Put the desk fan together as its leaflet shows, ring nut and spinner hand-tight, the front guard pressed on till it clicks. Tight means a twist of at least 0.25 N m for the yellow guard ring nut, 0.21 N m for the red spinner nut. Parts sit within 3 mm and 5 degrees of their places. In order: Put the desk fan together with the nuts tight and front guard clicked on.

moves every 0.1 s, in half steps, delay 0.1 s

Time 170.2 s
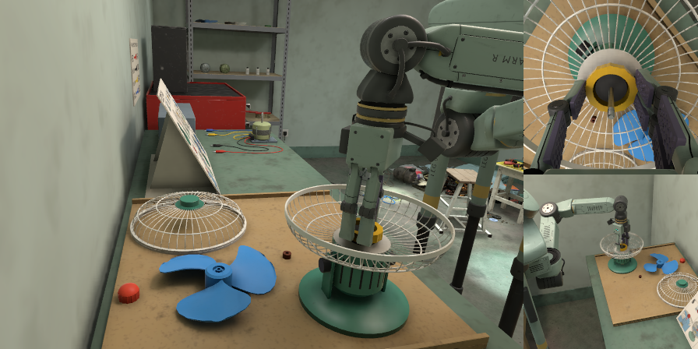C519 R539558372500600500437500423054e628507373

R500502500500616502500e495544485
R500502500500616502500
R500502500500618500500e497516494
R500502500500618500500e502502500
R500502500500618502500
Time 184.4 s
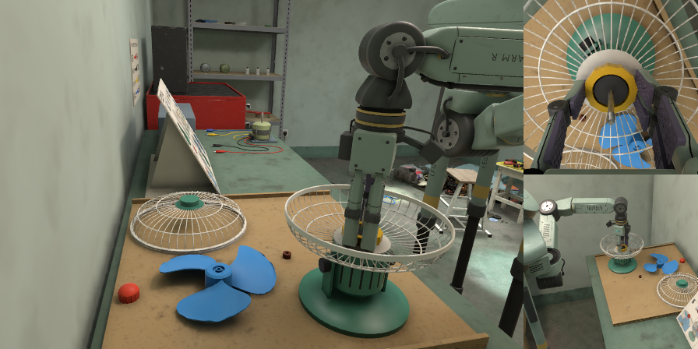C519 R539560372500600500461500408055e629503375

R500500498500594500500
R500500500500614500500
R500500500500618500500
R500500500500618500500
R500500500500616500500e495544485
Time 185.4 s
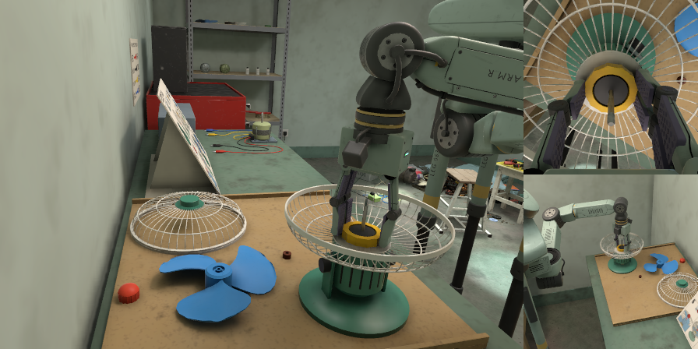C519 R538560372500600500427500568055e627516370

R502500500500618500500
R502500500500616500500e502498502
R502500500500616500500e502496502
R502500500500618500500e500506498
R502500500500620500500e502496502
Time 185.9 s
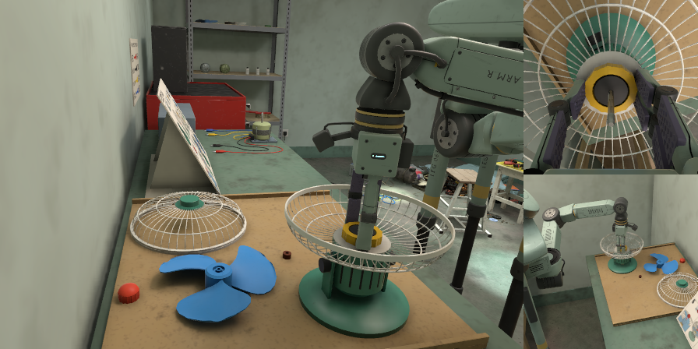C519 R538560372500600500528500596055e627516370

R502500500500618500500
R502500500500620500500e500500500
R502500498500616500500e502494502
R502500498500618500500
R502500498500618500500e500494502
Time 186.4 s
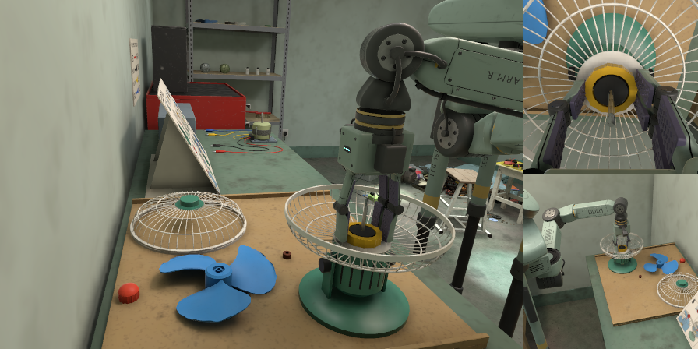C519 R538560372500600500599500516055e627516370

R502500498500618500500
R502500498500618500500e500500500
R502500498500610500500e502494502
R502500498500566500500
R500500498498526500500
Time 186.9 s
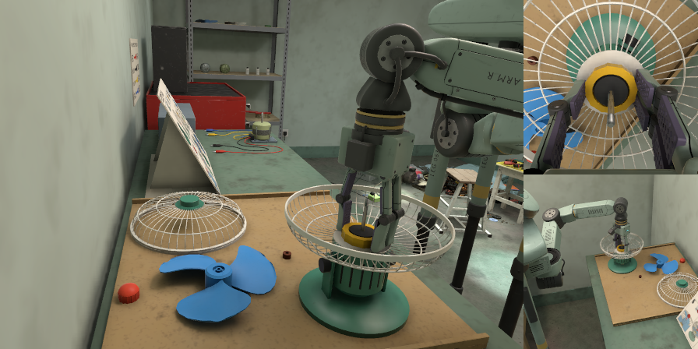C519 R539560372500600500561500421055e627517370

R499500496498508500500
hold
R497500496498502500515
hold
hold
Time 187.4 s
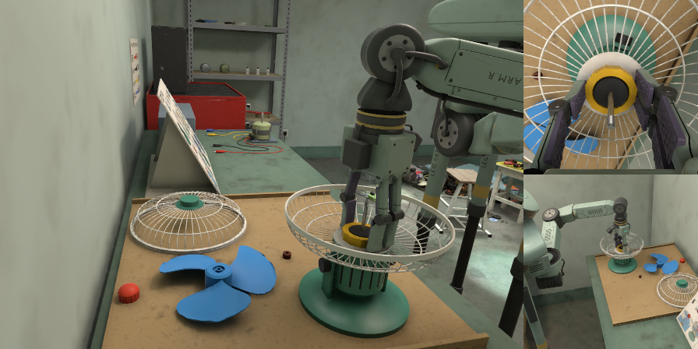C519 R539560372500600501552500415054e627517370

hold
R500500500
hold
R500496500
R496480499500494500500
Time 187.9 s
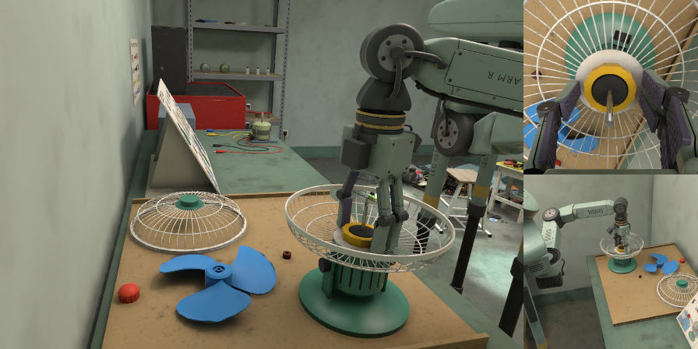C519 R539560372500600500551500414069e627517370

R491458494500484500500
R477428484498474500500
R462406481496466501460
R455402496494462499500e444430527
R453410519492462499500
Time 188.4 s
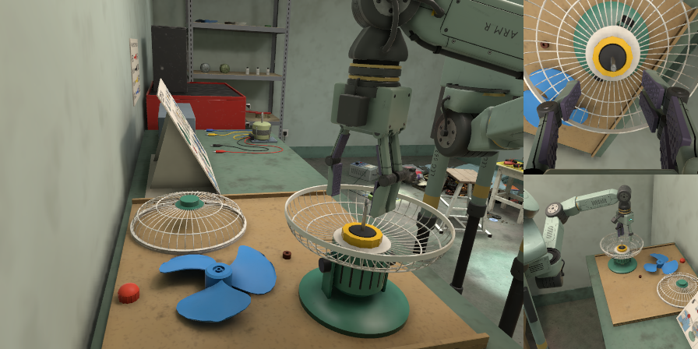C519 R532543369500600498569499427067e621508372

R450424550490462500500
R449444577490462500500
R451474597490462500500e439476524
R455502606488460502500e441488519
R461538599489460504500e446508506
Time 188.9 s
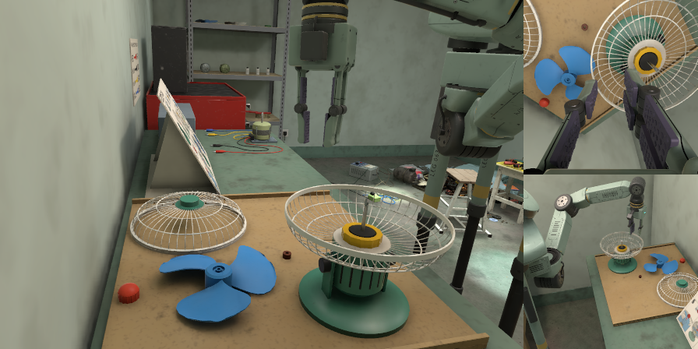C519 R519528387503599490590493457029e605494380

R470564589489460504500e449520501
R480594565491460504500
R486614545491458506500e468538490
R494622521489458506500e472556479
R499624504489460506500e480550481
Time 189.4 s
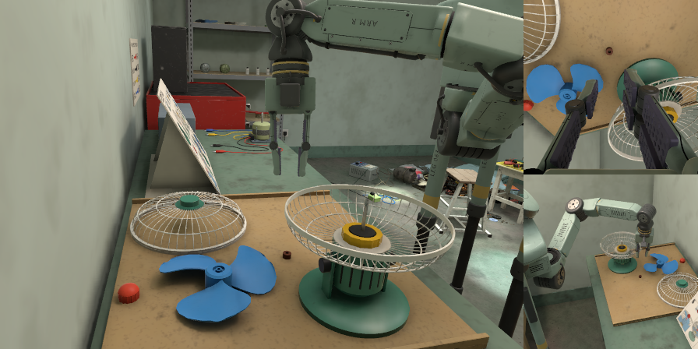C519 R513551406505598480600494495029e592498381

R502612491489464508500e491538485
R504596487491468508500
R504564487495480505500
R502536491498492502500
R501512496
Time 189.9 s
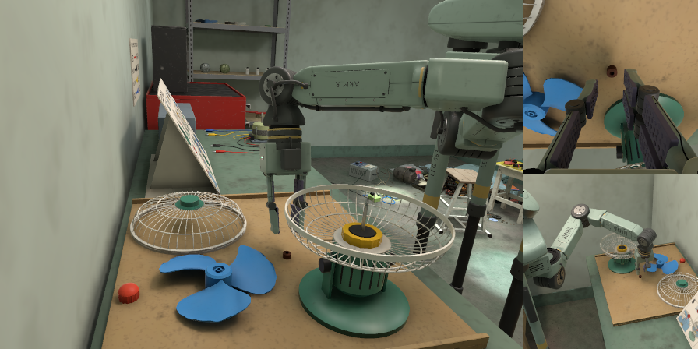C519 R513576403507596473597499523029e588509377

hold
R500500500500500500500
hold
R500502500
R504520497
R505540495
R503540493
